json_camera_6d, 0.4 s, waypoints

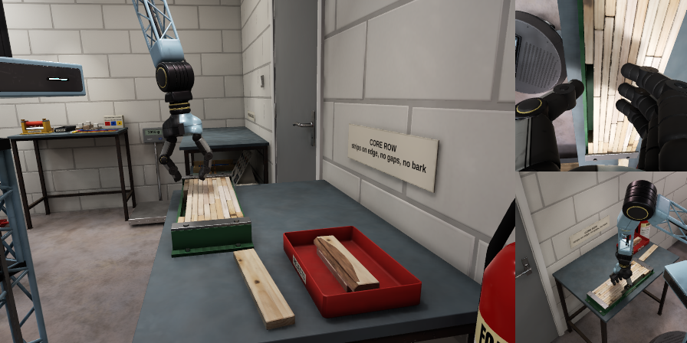R -203 3 1010, 10 97 23, 98 -13 13, 50, tips 0 -37 176, 30 36 178, 0 36 178, -30 36 178. Camera 336, -3 -97 -22
{"arm": {"position": [-0.203, 0.003, 1.010], "rotation": [-0.156, -0.209, 0.966, 0.983, -0.133, 0.129], "gripper": 0.050, "thumb": [0.000, -0.037, 0.176], "index": [0.030, 0.036, 0.178], "middle": [0.000, 0.036, 0.178], "ring": [-0.030, 0.036, 0.178]}}

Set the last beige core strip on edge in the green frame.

{"arm": {"position": [-0.143, 0.037, 0.885], "rotation": [-0.189, -0.207, 0.960, 0.977, -0.140, 0.162], "gripper": 0.051, "thumb": [0.000, -0.038, 0.176], "index": [0.030, 0.037, 0.178], "middle": [0.000, 0.036, 0.178], "ring": [-0.030, 0.036, 0.178]}}
